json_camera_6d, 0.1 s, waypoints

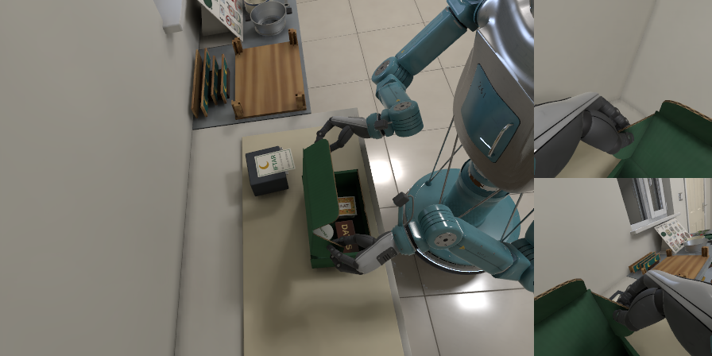R 142 -74 950, -64 72 27, -55 -67 49, 0, tips 15 41 123, 21 55 125, 5 55 124. L 153 156 815, -67 -7 73, 49 -79 37, 0, tips 16 -39 123, 21 -53 126, 4 -54 124. Base. Camera 1001, -16 -49 -85
{"right": {"position": [0.142, -0.074, 0.950], "rotation": [-0.535, -0.170, -0.828, -0.551, -0.672, 0.494], "gripper": 0.000, "thumb": [0.015, 0.041, 0.123], "index": [0.021, 0.055, 0.125], "middle": [0.005, 0.055, 0.124]}, "left": {"position": [0.153, 0.156, 0.815], "rotation": [-0.554, -0.607, -0.569, 0.488, -0.791, 0.369], "gripper": 0.000, "thumb": [0.016, -0.039, 0.123], "index": [0.021, -0.053, 0.126], "middle": [0.004, -0.054, 0.124]}, "base": [0.000, 0.000, 0.000]}

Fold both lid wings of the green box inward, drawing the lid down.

{"right": {"position": [0.157, -0.043, 0.938], "rotation": [-0.533, -0.219, -0.818, -0.483, -0.715, 0.506], "gripper": 0.000, "thumb": [0.017, 0.045, 0.121], "index": [0.021, 0.048, 0.123], "middle": [0.004, 0.054, 0.123]}, "left": {"position": [0.165, 0.130, 0.837], "rotation": [-0.552, -0.571, -0.607, 0.415, -0.820, 0.394], "gripper": 0.000, "thumb": [0.016, -0.045, 0.121], "index": [0.020, -0.044, 0.123], "middle": [0.004, -0.052, 0.123]}, "base": [0.000, 0.000, 0.000]}
